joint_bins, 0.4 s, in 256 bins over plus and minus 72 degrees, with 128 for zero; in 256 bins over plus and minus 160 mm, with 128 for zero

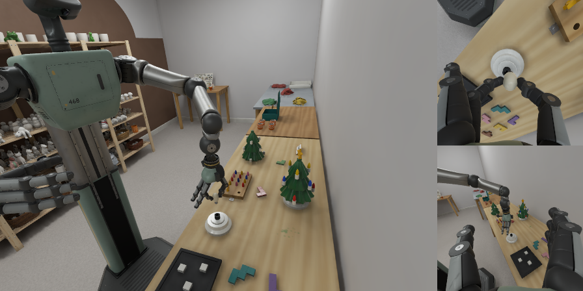R joints 21 64 -7 94 -63 50 132, 534 -282 492, 22 97 -11, 97 -23 -3, 126, tips 0 -75 145, 23 74 147, 0 74 147, -23 74 147. L joints 72 23 -93 68 -74 -11 11, 584 146 143, 0 -1 -100, 54 84 -1, 19, tips 0 19 145, 23 -90 140, 0 -18 146, -23 -90 140. Torso joints 925. Base. Camera 1010 -387 688, -53 73 -42, 83 55 -9

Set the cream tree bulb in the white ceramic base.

128 128 128 128 128 128 128 255 128 128 128 128 128 128 128 128 128 128 128 128 125 123 130 122 128 125 140 9 128 128 128 128 128 128 128 128 128 128 128 128 128 128 128 128
